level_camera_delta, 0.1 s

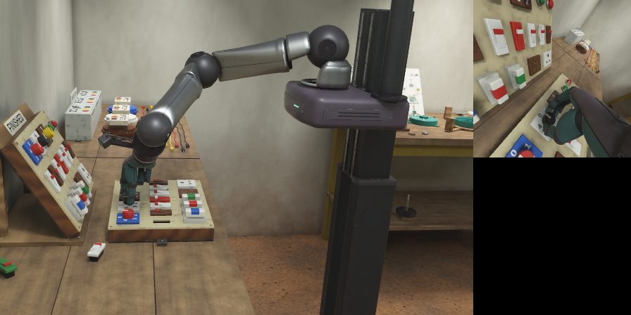R -244 489 1242, -9 100 -2, -37 -1 93, 19, tips 15 28 124, 24 62 126, 6 62 125, -10 43 56, -22 42 51. Base. Camera 559, 2 28 96, 100 -6 0

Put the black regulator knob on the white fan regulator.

R500506500500500500485t502513497i498491497m501495499r500500500l501499501 B500500500
